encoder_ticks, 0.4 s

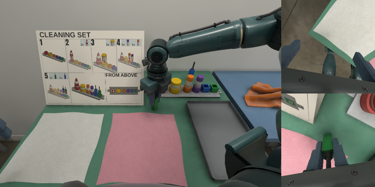R joints 114 51 -124 110 99 -72 40, 430 -249 48, 0 -2 -100, 23 -97 2, 19. L joints 108 58 -92 118 -75 97 -119, 387 229 164, 0 0 -100, 0 -100 0, 110. Torso joints 300. Base. Head -25 42. Camera 105 -35 435, 67 -31 -67, -42 -91 0
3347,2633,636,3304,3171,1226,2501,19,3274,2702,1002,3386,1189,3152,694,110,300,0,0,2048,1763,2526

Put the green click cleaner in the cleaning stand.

3408,2645,683,3299,3234,1140,2483,9,3274,2702,1002,3387,1189,3152,694,110,300,0,0,2048,1763,2526
